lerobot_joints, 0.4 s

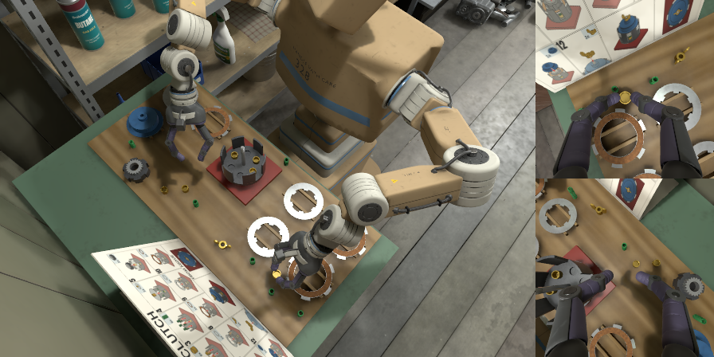R joints 135 12 -114 82 -51 25 -144, 534 -56 140, 34 36 -87, 72 -70 -1, 33, tips 0 -25 146, 0 24 147. L joints 136 39 -125 87 -54 16 -150, 574 302 101, 47 -18 -86, -38 -92 -1, 14, tips 0 16 146, 0 -14 147. Torso joints 293. Base. Camera 731 404 970, -32 -30 -90, -72 70 2
{"right_j1.pos": 135.1, "right_j2.pos": 12.4, "right_j3.pos": -113.7, "right_j4.pos": 81.7, "right_j5.pos": -50.8, "right_j6.pos": 25.4, "right_j7.pos": -144.4, "right_grip.pos": 26, "right_thumb_x.pos": 0.0, "right_thumb_y.pos": -25.0, "right_thumb_z.pos": 146.0, "right_index_x.pos": 0.0, "right_index_y.pos": 24.2, "right_index_z.pos": 146.7, "left_j1.pos": 135.9, "left_j2.pos": 39.1, "left_j3.pos": -124.7, "left_j4.pos": 87.4, "left_j5.pos": -54.2, "left_j6.pos": 16.2, "left_j7.pos": -150.2, "left_grip.pos": 11, "left_thumb_x.pos": 0.0, "left_thumb_y.pos": 16.1, "left_thumb_z.pos": 145.7, "left_index_x.pos": 0.0, "left_index_y.pos": -14.3, "left_index_z.pos": 146.5, "t1.pos": 293.0, "forward.pos": 0.0, "left.pos": 0.0, "turn_left.pos": 0.0}

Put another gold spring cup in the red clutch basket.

{"right_j1.pos": 124.9, "right_j2.pos": 7.9, "right_j3.pos": -121.6, "right_j4.pos": 63.0, "right_j5.pos": -45.0, "right_j6.pos": 27.7, "right_j7.pos": -153.6, "right_grip.pos": 26, "right_thumb_x.pos": 0.0, "right_thumb_y.pos": -25.1, "right_thumb_z.pos": 146.0, "right_index_x.pos": 0.0, "right_index_y.pos": 24.1, "right_index_z.pos": 146.6, "left_j1.pos": 141.3, "left_j2.pos": 36.4, "left_j3.pos": -119.0, "left_j4.pos": 103.9, "left_j5.pos": -56.1, "left_j6.pos": 14.8, "left_j7.pos": -138.2, "left_grip.pos": 0, "left_thumb_x.pos": 0.0, "left_thumb_y.pos": 9.2, "left_thumb_z.pos": 143.4, "left_index_x.pos": 0.0, "left_index_y.pos": -3.7, "left_index_z.pos": 142.0, "t1.pos": 292.7, "forward.pos": 0.0, "left.pos": -0.1, "turn_left.pos": 0.0}
